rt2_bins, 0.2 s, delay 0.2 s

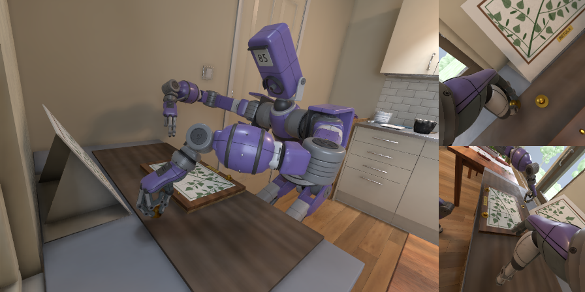R 481 -333 130, 0 0 -100, 36 93 0, 96, tips 15 -11 123, 24 105 124, 6 105 125, -10 40 66. L 695 135 46, 1 0 -100, -100 8 -1, 9, tips 14 -34 123, 24 -58 125, 6 -58 123, -10 -40 60. Base. Camera 838 597 383, -54 -79 -30, -84 54 11

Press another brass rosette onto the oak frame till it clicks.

0 128 128 128 128 128 128 0 128 128 128 128 128 128 128 128 128 128 128 128 128 128 128 128 128 128 255 128 128 128 128 128 128 128 128 128 128 128 127 128 128 128
